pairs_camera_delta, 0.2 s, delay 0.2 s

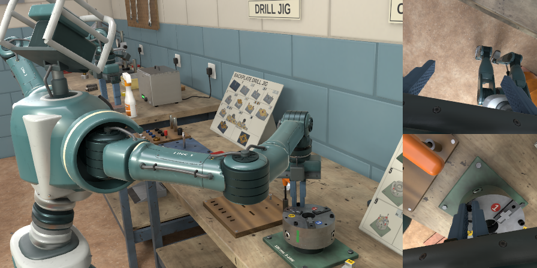R 247 172 1104, 9 95 31, 97 0 -26, 9. L -309 -121 1482, 7 95 31, 54 22 -81, 110. Base. Camera 628, -7 -95 -31

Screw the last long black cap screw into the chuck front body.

R: position x=-2 y=+0 z=+0 rotation rx=-0.1 ry=-0.2 rz=+0.7 grip=+15 | L: position x=-1 y=+0 z=+0 | base forward=+0 left=+0 turn_left=+0.0
